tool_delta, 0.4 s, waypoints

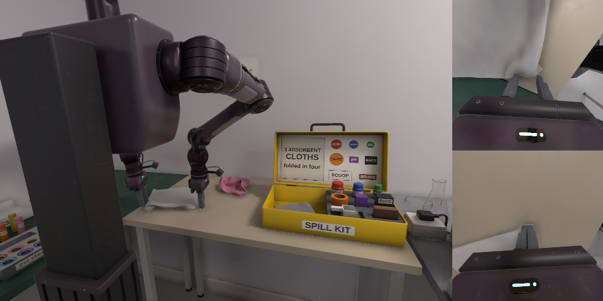R -124 434 928, 0 100 0, -18 0 -98, 1. L -373 417 955, 14 99 1, 3 0 -100, 37. Base. Camera 450, -1 22 98, 100 5 0

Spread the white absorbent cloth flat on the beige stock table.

R500500502500500500505 L502500491 B500500500
